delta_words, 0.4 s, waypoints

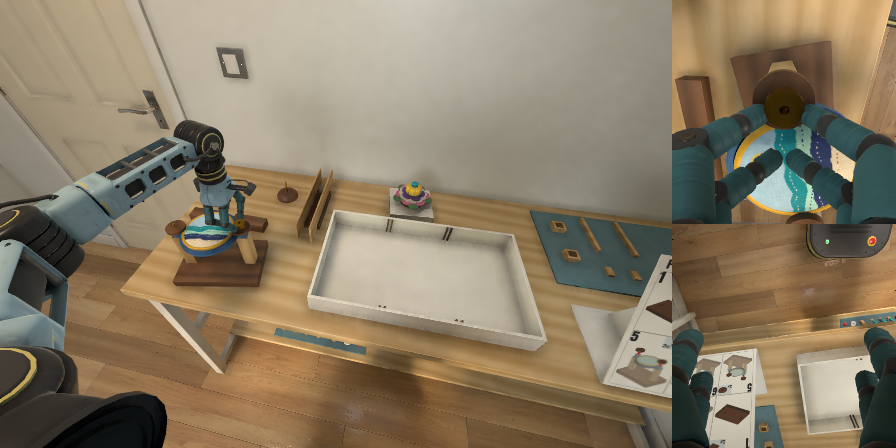R 426 310 36, 0 100 0, -94 0 34, 112, tips 19 -66 131, 19 66 131, -19 66 131, -19 -66 131. L -265 501 496, 0 100 0, -18 0 -98, 21, tips 19 18 131, 19 -19 131, -19 -9 128, -19 9 128. Base. Head 20 46. Camera 681, 0 72 70, 100 0 0

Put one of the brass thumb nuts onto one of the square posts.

R right 0 L down 1 open 20t500510500i500489500m500486502r500514502 B500500500 E500500
